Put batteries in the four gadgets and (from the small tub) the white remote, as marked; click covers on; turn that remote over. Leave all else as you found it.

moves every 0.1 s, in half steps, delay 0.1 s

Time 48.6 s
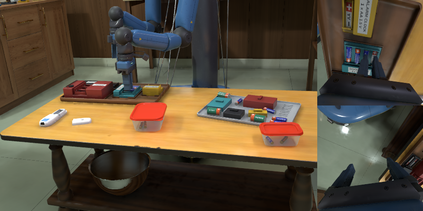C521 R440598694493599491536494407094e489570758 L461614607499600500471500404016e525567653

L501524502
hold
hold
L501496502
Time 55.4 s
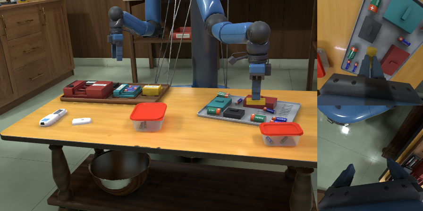C521 R440599694493599491536494407094e489570758 L580604540500600499525501597011e558553616

L483550539
L494554513
L499544502
L499530502500500500511
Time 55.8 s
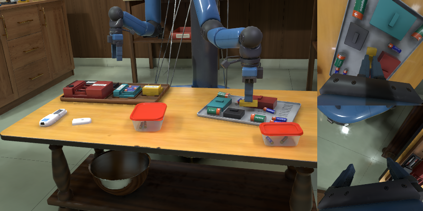C521 R440599694493599491536494407094e489570758 L578613545499600500525500597011e556557621

L499514502
L500504500
hold
hold
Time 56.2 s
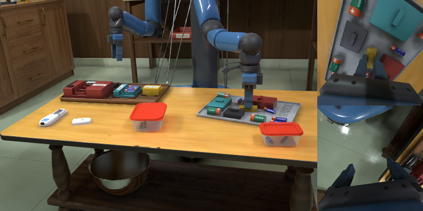C521 R440599694493599491536494407094e489570758 L578616545500600500525500597022e556557621

hold
L500474500
L504450499500504500496
L528452487500530500500
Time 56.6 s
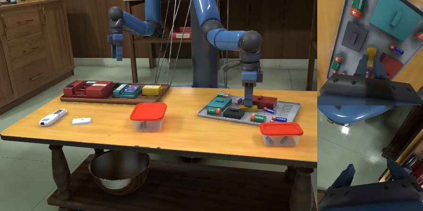C521 R440599694493599491536494407094e489570758 L579610544500600500529500596022e556557621

L554470475500558500500
L570494469500574500500
L573514468500578500500
L559518472500564500500
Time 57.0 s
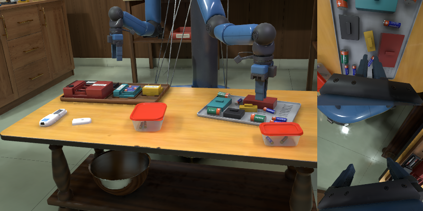C521 R440599694493599491536494407094e489570758 L592609538499600501570500572018e564549613

L540512482498544499500
L519506491498524499500
L507500498
hold
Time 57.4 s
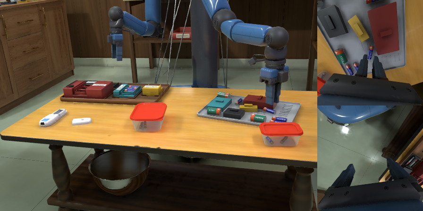C521 R440599694493599491536494407094e489570758 L598611536499600500583500555018e567545609

L500500500
hold
hold
hold
L496520501501502498500
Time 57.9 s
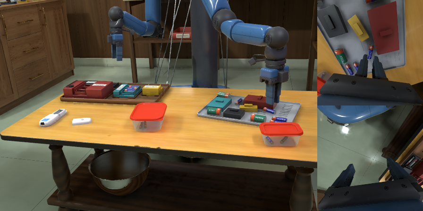C521 R440599694493599491536494407094e489570758 L598611536499600500583500556018e567545609

L494540500
L496542501500502500500
L499532502
L499518502
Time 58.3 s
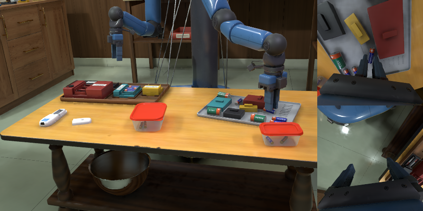C521 R440599694493599491536494407094e489570758 L597618536500600501584500554018e567545608

hold
hold
L500500500500500500482
hold
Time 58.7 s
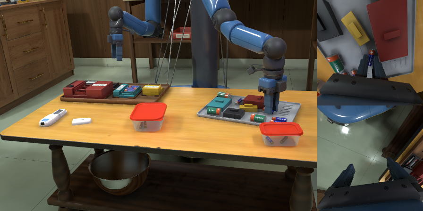C521 R440599694493599491536494407094e489570758 L597620536500600500584500554018e567545608

hold
hold
hold
hold
L500472500
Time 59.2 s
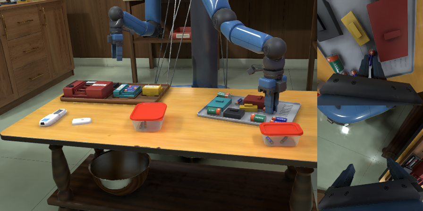C521 R440599694493599491536494407094e489570758 L597620536500600500584500554013e567545608

L498444501500502500500
L481430509500510500500
L459430520500520500500
L426456536500538500500
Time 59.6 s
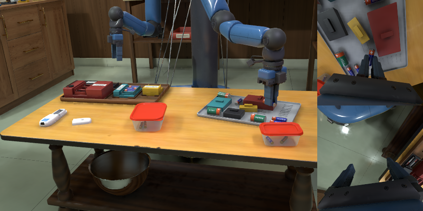C521 R440599694493599491536494407094e489570758 L592606538500600500588500548013e564550613

L395486551500552500500
L381502557502558501500
L381504557502560501500
L383504558502560501500
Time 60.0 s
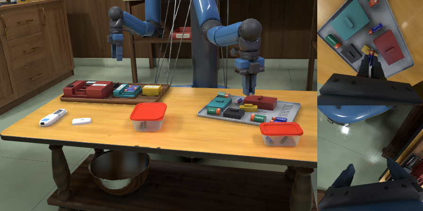C521 R440599694493599491536494407094e489570758 L572604548501600499599499514013e552560627

L381502559502560501500
L381502559502560501500
L381504557501560502500
L381504557501560502500
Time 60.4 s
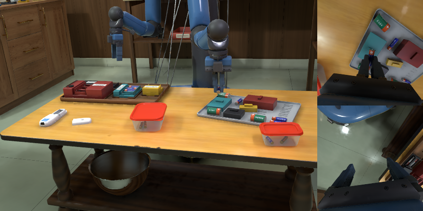C521 R440599694493599491536494407094e489570758 L546605561501600500595499470013e543566640

L381502557500560500500
L381502557500562500500
L381502557501560502500
L381502557501560502500
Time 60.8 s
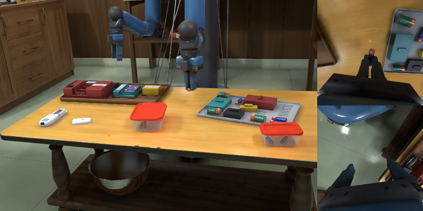C521 R440599694493599491536494407094e489570758 L518605575501600499569499427013e538568649

L381500557501560502500
L381500559502560501500
L381498559500560500500
L379500557499560502500
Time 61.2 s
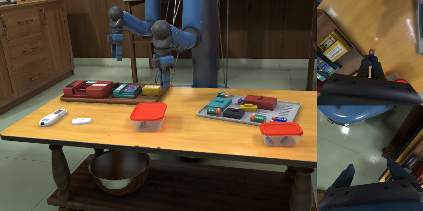C521 R440599694493599491536494407094e489570758 L495605586501600500535499406013e534569652

L382506555501560502500
L382512555502560501500
L386516555502558501500
L407516546499546502500
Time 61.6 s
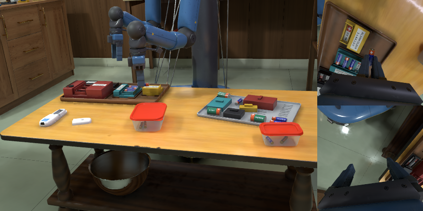C521 R440599694493599491536494407094e489570758 L467607600501600500486500401013e525567651

L435512533499532502500
L464506517501518502500
hold
hold
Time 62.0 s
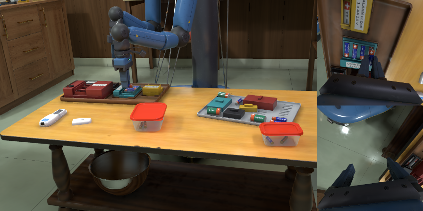C521 R440599694493599491536494407094e489570758 L458609604500600500472500404013e522566651

hold
hold
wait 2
L500512500
L500524500499500502500
